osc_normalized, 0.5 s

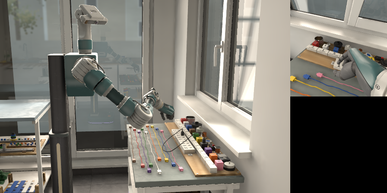R 535 185 918, 6 48 -87, 100 -4 5, 11, tips 16 28 125, 15 65 125, 6 44 75, -10 40 66, -22 39 60. Base. Camera 187 -1615 1434, 11 97 -20, 99 -11 1

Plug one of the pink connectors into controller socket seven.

[-0.111, 0.150, -0.428, 0.322, -0.003, 0.001, 0.76, 0.000, 0.000, 0.000, 0.000, 0.000, 0.000, 0.000, 0.000, 0.000, 0.000, 0.000, 0.000, 0.000, 0.000, 0.000, 0.000, 0.000, 0.000]
